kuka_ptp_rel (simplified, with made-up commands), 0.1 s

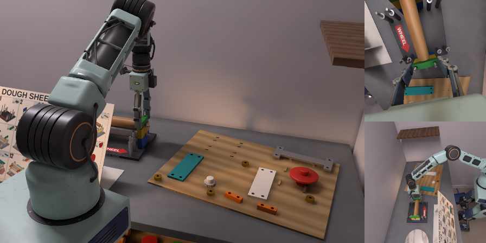R joints -6 58 25 67 -24 61 -70, 623 216 925, 0 0 -100, 97 22 0, 75. Torso joints 409. Base. Camera -392 -474 1509, 80 41 -44, 47 -88 2

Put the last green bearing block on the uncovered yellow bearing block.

PTP_REL {A1 -0.03, A2 0.07, A3 -0.01, A4 -0.10, A5 0.00, A6 0.05, A7 -0.02}
GRIP(65.5)
